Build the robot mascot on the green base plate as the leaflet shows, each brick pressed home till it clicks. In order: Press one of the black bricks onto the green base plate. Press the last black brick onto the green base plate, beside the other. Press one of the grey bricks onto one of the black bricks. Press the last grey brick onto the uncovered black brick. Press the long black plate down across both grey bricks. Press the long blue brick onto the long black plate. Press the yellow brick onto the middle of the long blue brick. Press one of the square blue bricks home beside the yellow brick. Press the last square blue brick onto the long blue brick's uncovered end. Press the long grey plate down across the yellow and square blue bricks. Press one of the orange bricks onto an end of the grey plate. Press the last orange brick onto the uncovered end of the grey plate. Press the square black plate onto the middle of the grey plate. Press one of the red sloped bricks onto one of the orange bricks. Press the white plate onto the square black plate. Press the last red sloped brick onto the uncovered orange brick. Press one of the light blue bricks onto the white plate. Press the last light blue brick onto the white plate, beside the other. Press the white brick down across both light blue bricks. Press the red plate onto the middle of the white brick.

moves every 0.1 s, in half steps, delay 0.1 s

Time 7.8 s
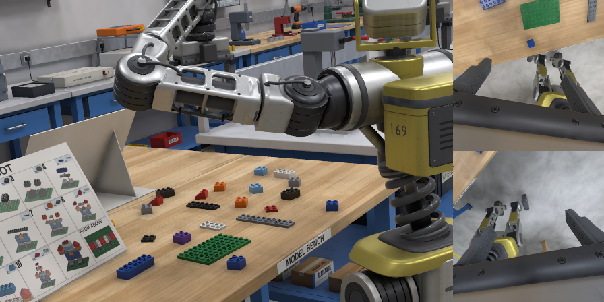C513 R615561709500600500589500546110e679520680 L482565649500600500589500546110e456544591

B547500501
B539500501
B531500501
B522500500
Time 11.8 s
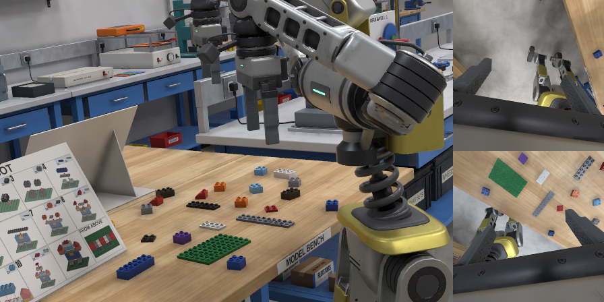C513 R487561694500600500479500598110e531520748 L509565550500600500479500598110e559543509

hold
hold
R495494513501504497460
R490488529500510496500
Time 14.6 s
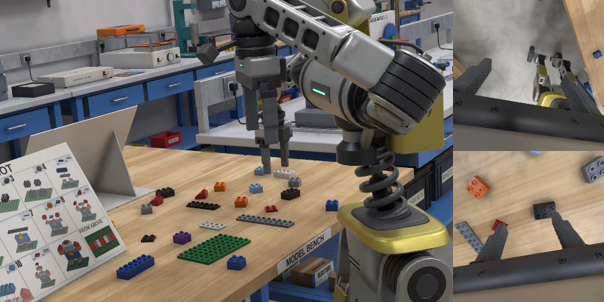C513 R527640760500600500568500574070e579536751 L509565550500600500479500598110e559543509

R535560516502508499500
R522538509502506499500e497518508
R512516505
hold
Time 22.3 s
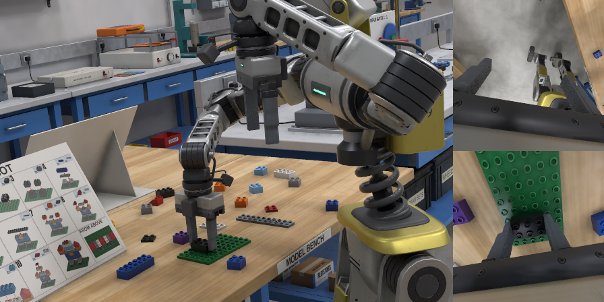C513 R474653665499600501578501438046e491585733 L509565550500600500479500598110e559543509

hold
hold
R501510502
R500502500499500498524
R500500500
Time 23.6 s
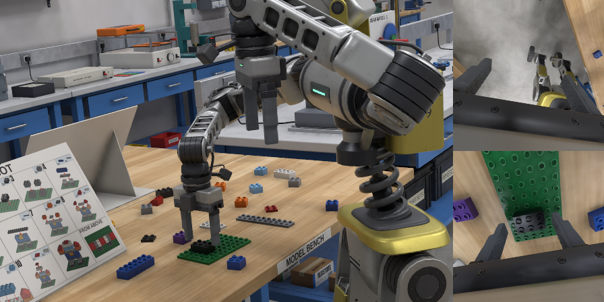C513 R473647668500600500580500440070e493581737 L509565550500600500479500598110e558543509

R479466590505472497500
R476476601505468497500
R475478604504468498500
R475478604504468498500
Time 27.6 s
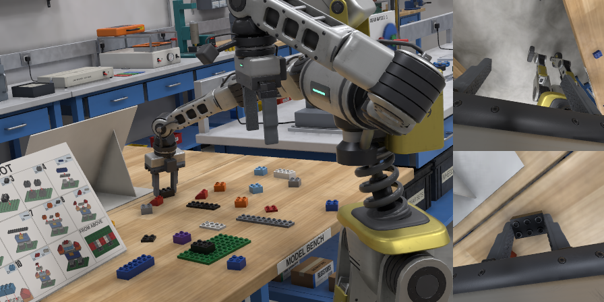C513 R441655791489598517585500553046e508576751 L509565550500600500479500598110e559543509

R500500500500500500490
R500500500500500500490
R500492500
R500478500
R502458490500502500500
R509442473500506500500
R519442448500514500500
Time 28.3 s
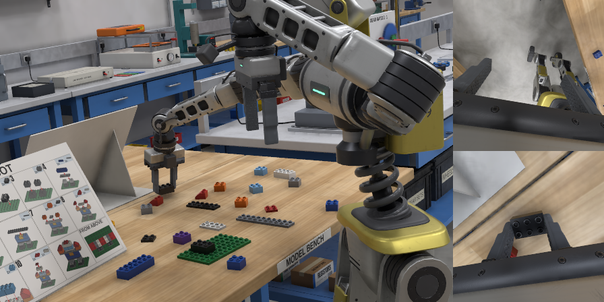C513 R441651790489598518585500552046e510573753 L509565550500600500479500598110e559543509

R529454422499522498500
R533468404499526498500
R536476396499528498500
R538480395499530498500
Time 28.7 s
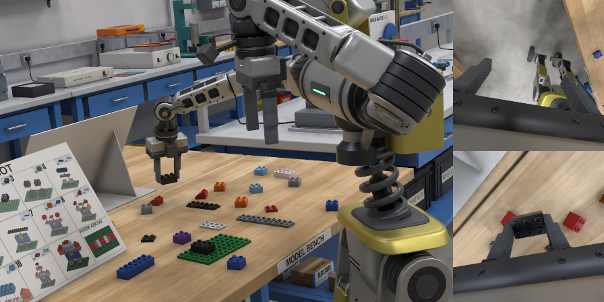C513 R447640775491598519592500540046e520566759 L509565550500600500479500598110e559543509

R538484395497532499500
R538488395497532499500
R540492394499532498500
R540494394499534498500
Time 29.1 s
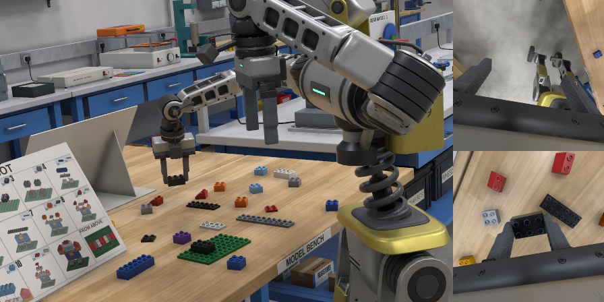C513 R455637753496598520598500518046e524564760 L509565550500600500479500598110e558543509

R540496394499536498500
R541500393499536498500
R544504394500538500500
R542506395500538500500e459512484
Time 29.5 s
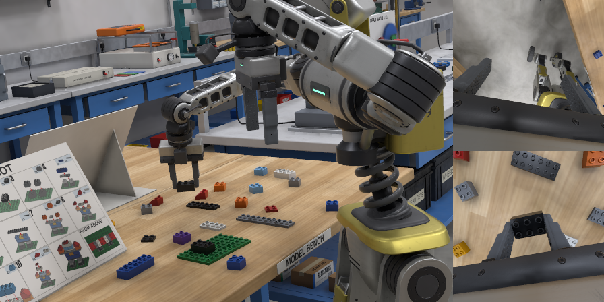C513 R465635728502598521599500490046e519567758 L509565550500600500479500598110e558543509

R542510395497538499500
R540512396497538499500
R543518397499538498500
R541522398500534500500
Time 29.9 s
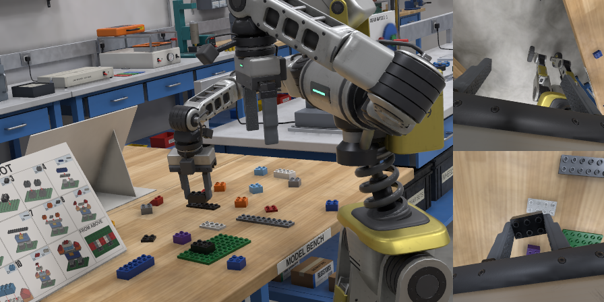C513 R472637708507598519594500466046e511569754 L509565550500600500479500598110e558543509

R539528398500532500500
R537534402500530500500
R532542411500526500500
R524544435500518500500e463530456
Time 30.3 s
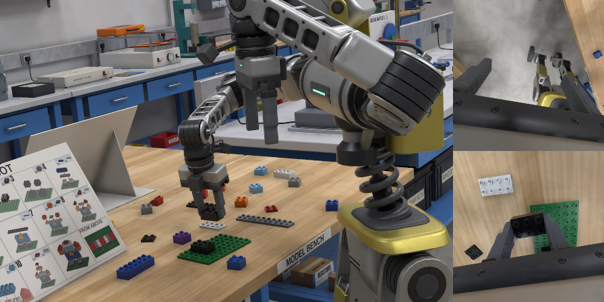C513 R482644684512598518582500443046e496580741 L509565550500600500479500598110e558543509

R513538467498510501500e483518475
R504526489498504501500
R502514499
R498506501
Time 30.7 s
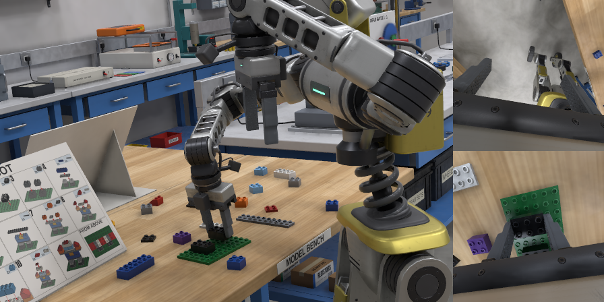C513 R484651678513598516578500438046e494583737 L509565550500600500479500598110e559543509

hold
R500500500
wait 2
R499500498
R499502498
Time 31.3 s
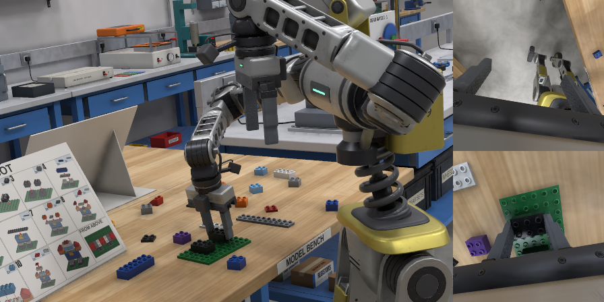C513 R484652678513598516578500438046e494583737 L509565550500600500479500598110e559543509

R500504500500502500500
R500506500
R500506500
R500506500
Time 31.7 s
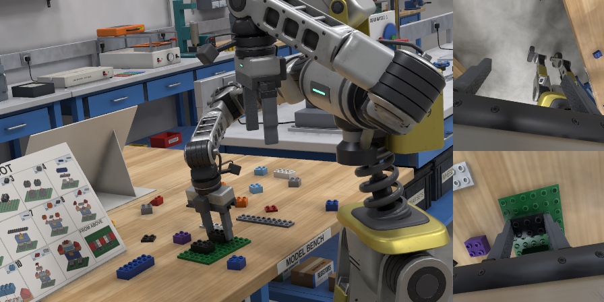C513 R484653678513598516578500437046e494584737 L509565550500600500479500598110e559543509

R500506500
R500508500
R500516500
R500522500
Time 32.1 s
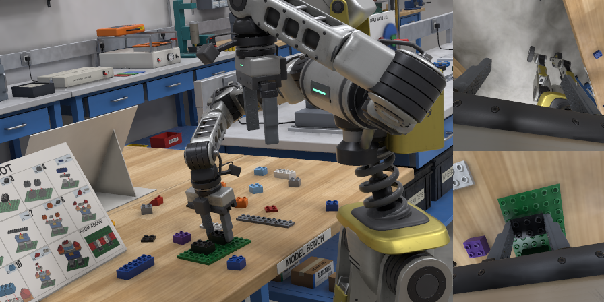C513 R484653678513598517578500437046e493584737 L509565550500600500479500598110e559543509

R500520500
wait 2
R500510500
R500502500497500499524
R500500500
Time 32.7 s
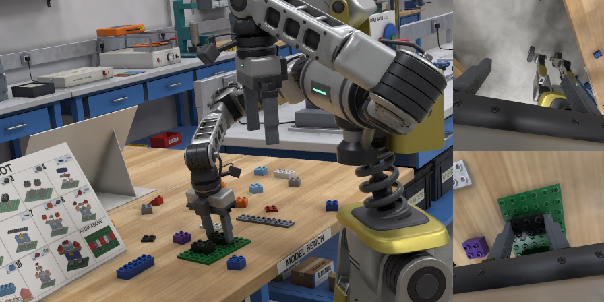C513 R484654678513598517578501437046e493584737 L509565550500600500479500598110e559543509

R500500500500500500500
hold
R500496500
R500484500
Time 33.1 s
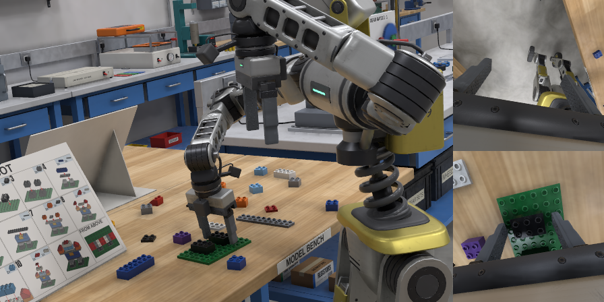C513 R484654677513598516578500437070e494584737 L509565550500600500479500598110e559543509

R497468504500500500496
R485452520498496501500
R471444541496492502494
R452456566496486502500
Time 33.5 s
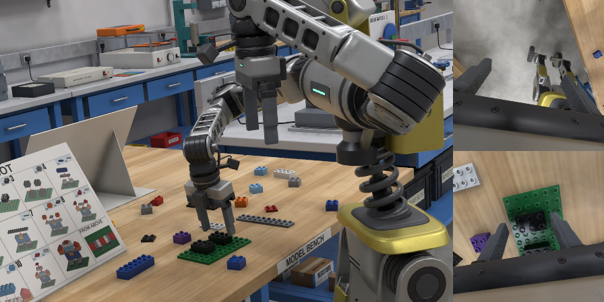C513 R483648679513598516578500438066e494581739 L509565550500600500479500598110e559543509

R438474583495482503494
R433486591494478505500
R431490591494474505500
R428490591491470504500
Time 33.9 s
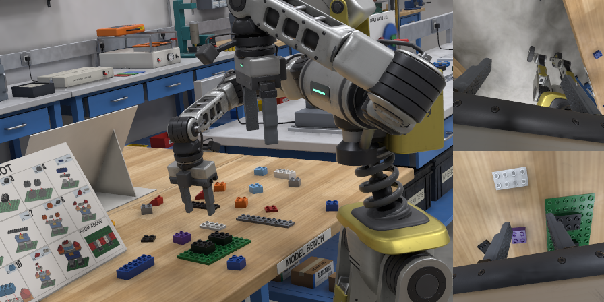C513 R471641695508599513586500448054e503574749 L509565550500600500479500598110e559543509

R428488589489468505500
R432492589489464505500
R433496591491464504500
R436504591492464502500
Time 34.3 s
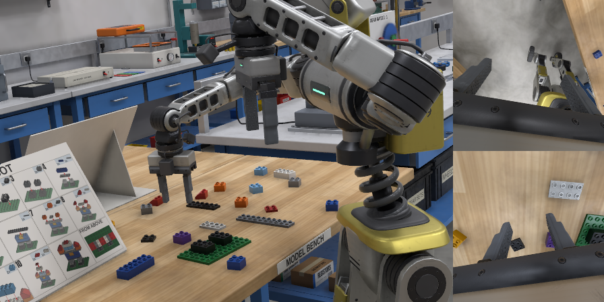C513 R456639714503600507595499469054e510570754 L509565550500600500479500598110e559543509

R436512593492466502500
R441522593495466503500
R443528592496468502500
R447534588498472501500e464510477
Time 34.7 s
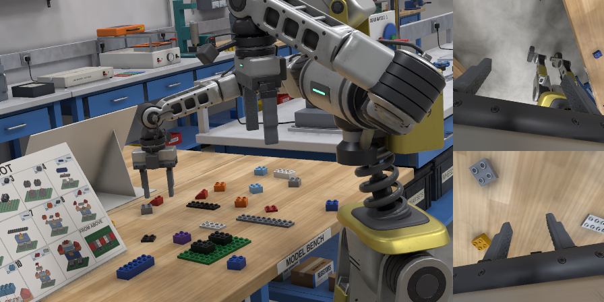C513 R441642737501600501600499497054e508571752 L509565550500600500479500598110e559543509

R453536581498476501500e462514472
R464528562501484502500
R479520539500490500500
R491510518500494500500
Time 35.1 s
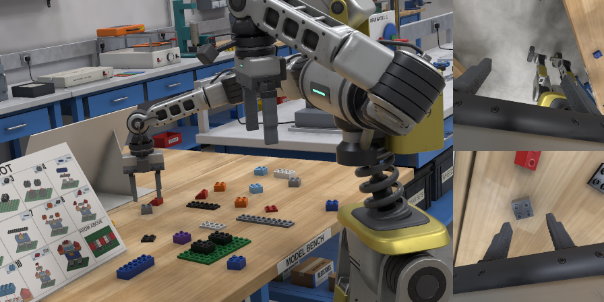C513 R432648752500600500599500511054e501574747 L509565550500600500479500598110e559543509

hold
hold
hold
R500514500501500502493
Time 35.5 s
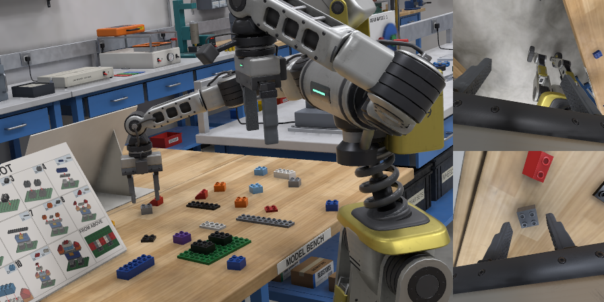C513 R432649754500600499599500513054e501575746 L509565550500600500479500598110e559543509

R498528501500502500492
R500534500
R500530500500500500500
R500518500
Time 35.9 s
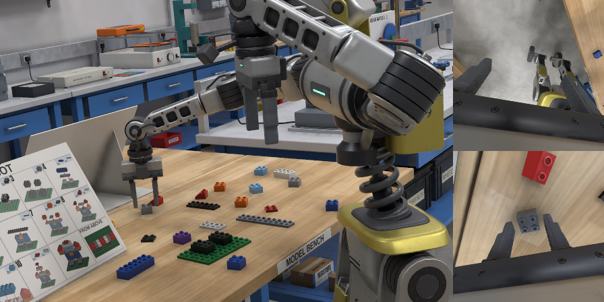C513 R432653754500600499599500512046e500577745 L509565550500600500479500598110e559543509

R500506500
hold
R500500500500500500460
R500500500500500500460
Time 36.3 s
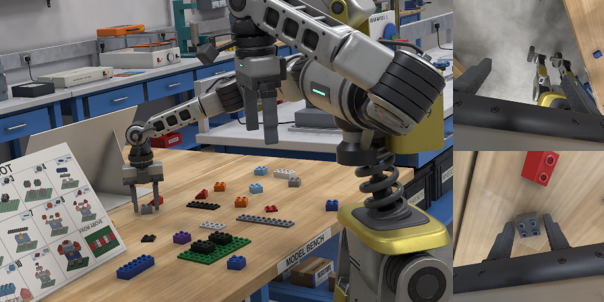C513 R432656754500600500599500513046e499578745 L509565550500600500479500598110e558543509

R500500500500500500460
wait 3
R500498500
R500484500
R501468497
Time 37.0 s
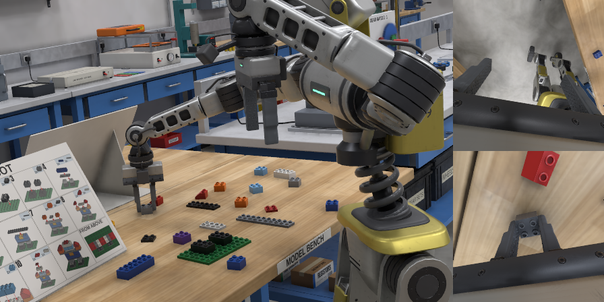C513 R432656754500600500599500513030e499578745 L509565550500600500479500598110e558543509

R508448485500498500500
R517438463500496500500
R531450436502490499500
R542468413500486500500
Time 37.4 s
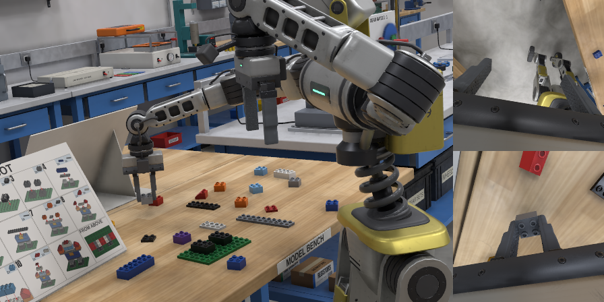C513 R433646750500600500599500514030e503573749 L509565550500600500479500598110e558543509

R548482401499482498500
R550488398499478498500
R549494396499472498500
R548496399497468499500
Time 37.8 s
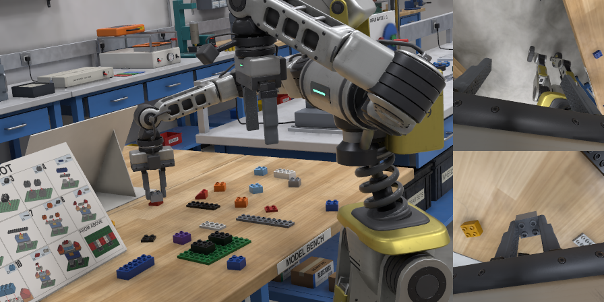C513 R443641730500600501596500527030e509570753 L509565550500600500479500598110e558543509

R548498399497466499500
R550500398499468498500
R549500396499470498500
R550502398500472500500e471506481
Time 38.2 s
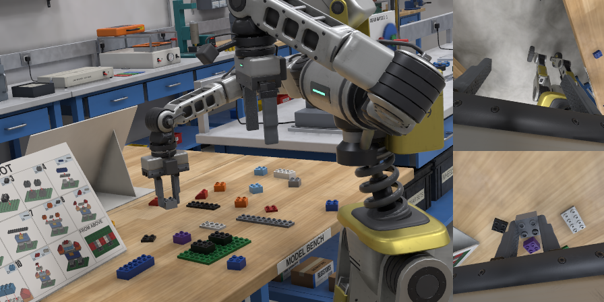C513 R453640709500600500587500549030e509571753 L509565550500600500479500598110e558543509

R548502399500472500500
R548502399499474498500
R551506399499476498500
R551510399500478500500
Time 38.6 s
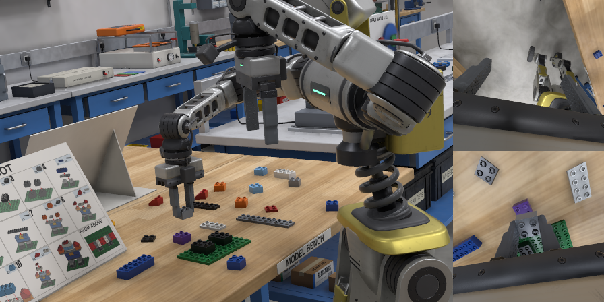C513 R464640687500600500576500565030e501573747 L509565550500600500479500598110e558543509

R547514404500478500500
R541518415498480501500
R526524445497488499500
R513526476
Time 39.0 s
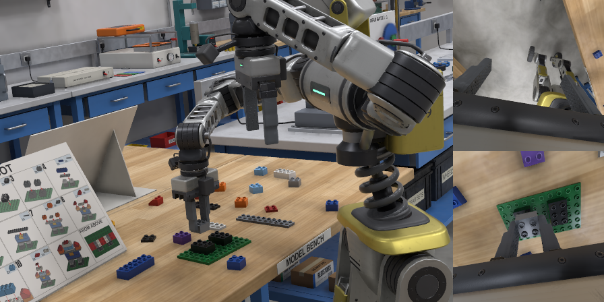C513 R475644665500600500563500578030e490581734 L509565550500600500479500598110e558543509

R504518494500500500500
R501508497
hold
R500502500
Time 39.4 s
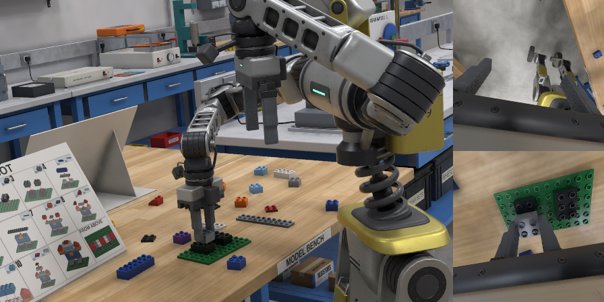C513 R476647664500600500563500578030e490582733 L509565550500600500479500598110e558543509

hold
hold
R498500501
R498502501
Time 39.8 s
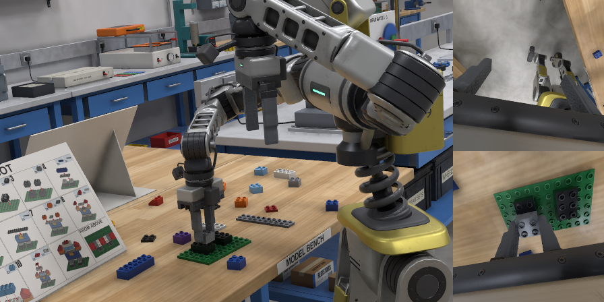C513 R475647664500600500563500578030e490582733 L509565550500600500479500598110e558543509

R498504501
R500506500
R500506500
R500508500
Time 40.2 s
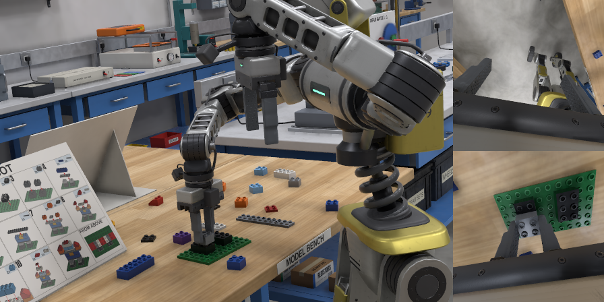C513 R475648664500600500563500578030e490582733 L509565550500600500479500598110e558543509

R500512500
R500518500
R501520502
hold
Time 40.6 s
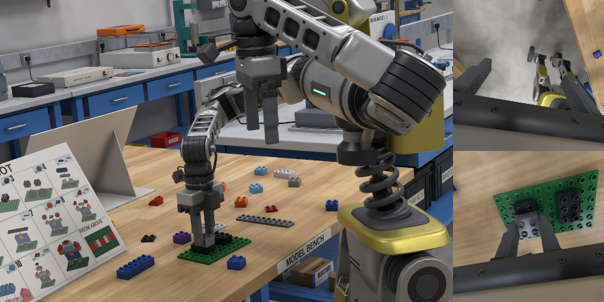C513 R475649664500600500563500578030e490583733 L509565550500600500479500598110e558543509

hold
R500508500
R500502500500500500524
R500500500
hold
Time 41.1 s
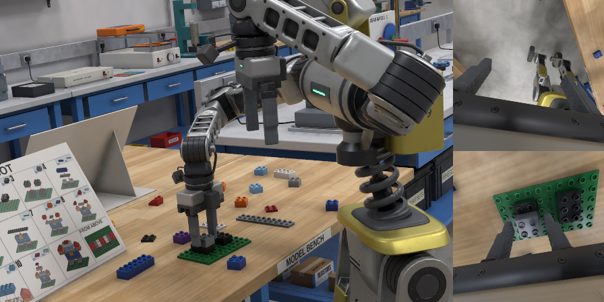C513 R475650664500600500563500578054e490583733 L509565550500600500479500598110e559543509

hold
R500498500
R500486500
R500470504500502500500
R502454521500506500500
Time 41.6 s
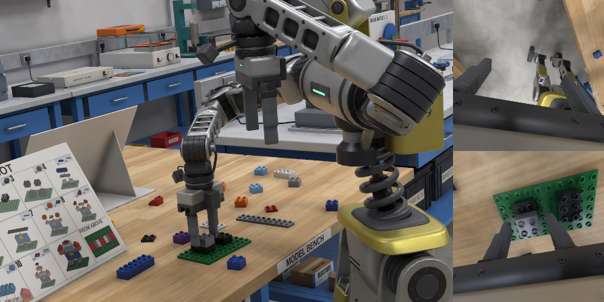C513 R475648664500600500563500578054e490583733 L509565550500600500479500598110e558543509

R505446542500510500500
R512456570500516500500
R518472591500522500500
R523484602499526498500
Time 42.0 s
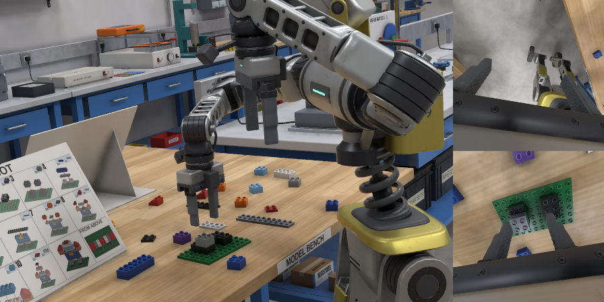C513 R477638675499600500570501572054e500575746 L509565550500600500479500598110e558543509

R527490605499526498500
R528494604502526499500
R530496603502526499500
R534498601500526500500
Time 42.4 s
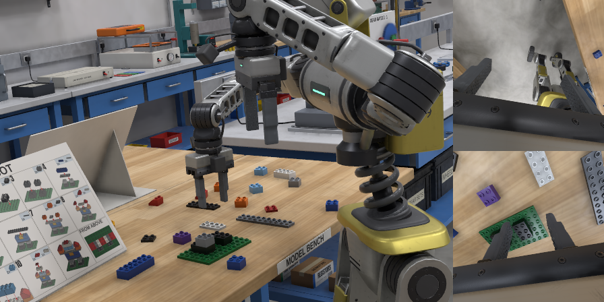C513 R482636694500600500581500559054e516568757 L509565550500600500479500598110e558543509

R538500601500528500500
R542500600502528499500e608458516
R544502599502526499500e608460507
R546504598500526500500
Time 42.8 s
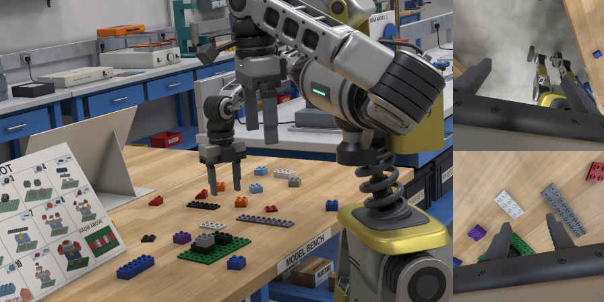C513 R491635718500600500592500539054e545556763 L509565550500600500479500598110e559543509

R548504599500528500500
R549506596500528500500
R552506593500526500500
R554508592502526499500e567478478
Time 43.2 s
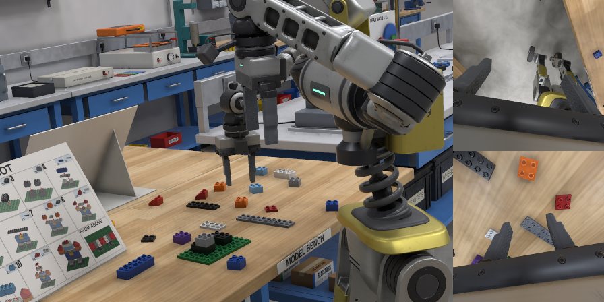C513 R500636737500600499598501522054e560549761 L509565550500600500479500598110e559543509

R556508593502526499500e560484477
R558510592500526500500e549488478
R559512589500526500500e540490481
R558516587500526500500e537500484
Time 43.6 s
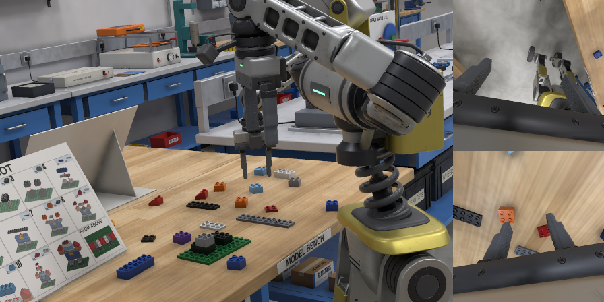C513 R514639759500600499600500500054e575545755 L509565550500600500479500598110e559543509

R561516588502526499500
R563520587502526499500
R563522583500526500500
R560526578500524500500e514522497
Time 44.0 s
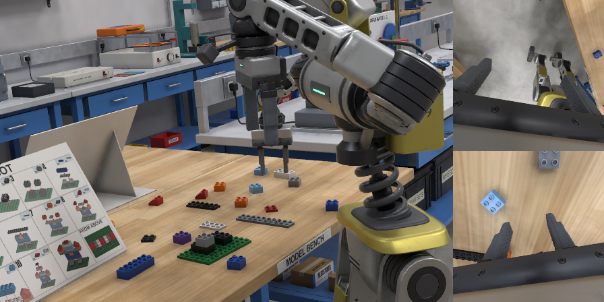C513 R527643777500600500598500481054e581546753 L509565550500600500479500598110e559543509

R557528568502522499500e513524498
R544524550502516499500e505522502
R528518531502508499500
R511510514500504500500
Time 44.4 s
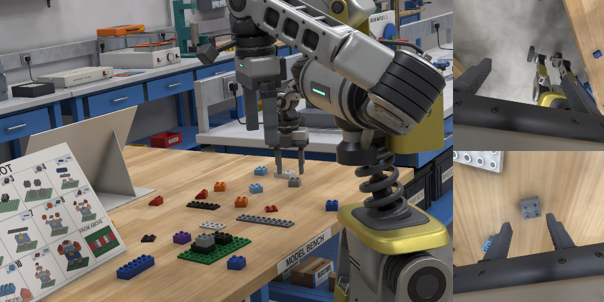C513 R537647789500600500595500468054e582550753 L509565550500600500479500598110e559543509

hold
hold
hold
R502514499502500499493
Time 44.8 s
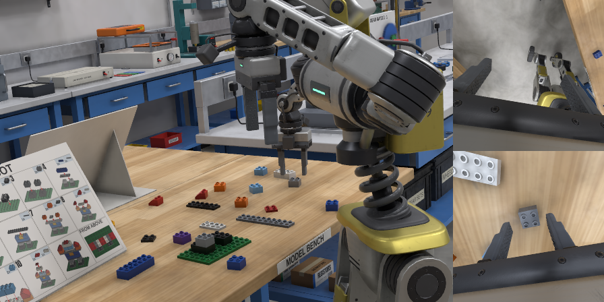C513 R538649791500600500594500466054e582551753 L509565550500600500479500598110e559543509

R502528499502502499492
R502532499
R500528500
R502518499
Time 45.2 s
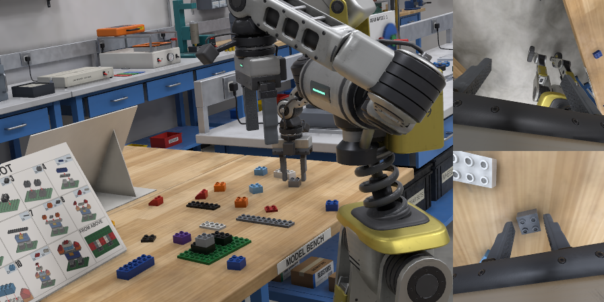C513 R539654791500600500594500466046e581553754 L509565550500600500479500598110e559543509

hold
hold
R500500500500500500460
R500500500500500500460
R500500500500500500460
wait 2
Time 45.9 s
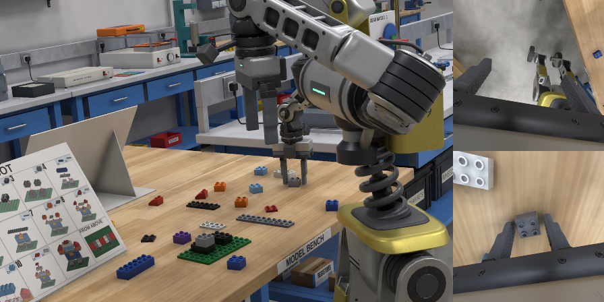C513 R539656791500600500594500466046e580554755 L509565550500600500479500598110e559543509

hold
R500500500500500500490
R500500500500500500490
R500500500500500500490
hold
R500498500
R500486500
R499470498
